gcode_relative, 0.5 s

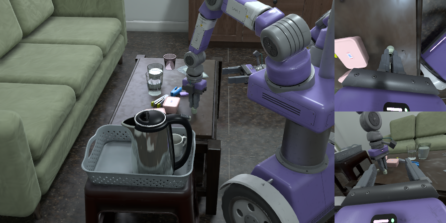R 440 -29 140, 48 88 0, 88 -48 0, 80. L 469 143 43, 0 0 -100, -94 -34 0, 11. Camera -635 1129 922, 68 -51 -53, -61 -79 -2

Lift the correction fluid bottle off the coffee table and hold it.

T1 G91 G1 X16.3 Y29.4 Z0.1 A0.3 B0.4 C0.0 S64.0
T2 G91 G1 X0.8 Y-1.0 Z50.0 A0.0 B-0.1 C4.4 S7.5
